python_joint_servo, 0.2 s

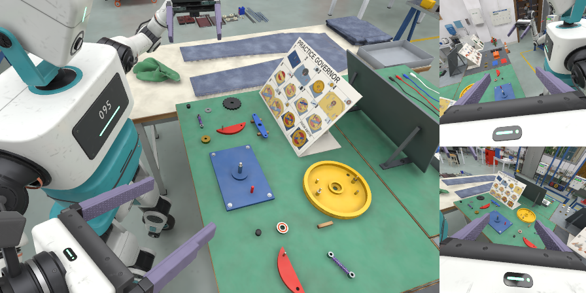R joints 31 52 24 132 -71 90 -7, 369 -205 387, 48 77 -42, 87 -49 9, 128. L joints -19 70 66 111 -31 94 -40, 287 310 419, 22 -92 -33, -97 -23 -2, 128. Torso joints 394. Base. Camera 468 -360 735, -10 64 -76, 99 16 0
right.servo_j([0.547, 0.908, 0.424, 2.307, -1.246, 1.574, -0.114])
right.gripper.move(0.128)
left.servo_j([-0.338, 1.221, 1.158, 1.932, -0.537, 1.636, -0.705])
left.gripper.move(0.128)
torso.move(0.394)
base.move(0.000, 0.000, 0.000)

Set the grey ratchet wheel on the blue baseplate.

right.servo_j([0.548, 0.908, 0.423, 2.309, -1.247, 1.572, -0.113])
left.servo_j([-0.337, 1.218, 1.161, 1.933, -0.536, 1.640, -0.703])
base.move(0.011, 0.001, 0.096)
